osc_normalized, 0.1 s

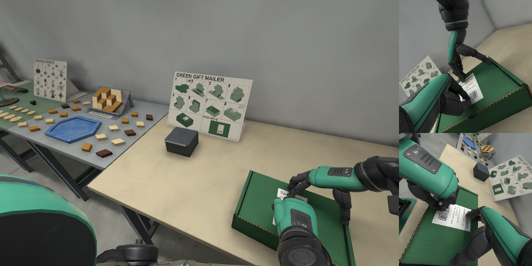R 428 -128 106, -9 -10 -99, 33 94 -12, 96, tips 15 -12 123, 21 106 124, 4 106 125, -13 107 121, -28 104 102. L 353 -74 97, 28 0 -96, -96 1 -28, 0, tips 15 -41 124, 17 -51 126, 7 -43 71, -10 -40 63, -21 -39 57. Base. Head 26 33. Camera 112 39 513, 71 37 -60, 44 -90 -3

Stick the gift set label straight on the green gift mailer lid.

[0.000, 0.000, 0.000, 0.000, 0.000, 0.000, -1.00, 0.000, 0.000, 0.000, 0.000, 0.000, 0.000, 0.000, 0.000, 0.000, 0.000, 0.000, 0.000, 0.000, 0.000, 0.000, 0.034, 0.001, 0.006, 0.000, 0.000, 0.000, 1.00, 0.000, 0.000, 0.000, 0.000, 0.000, 0.000, 0.000, 0.000, 0.000, 0.000, -0.006, 0.001, -0.003, -0.007, -0.005, 0.000, 0.000, 0.000, 0.000, 0.000]
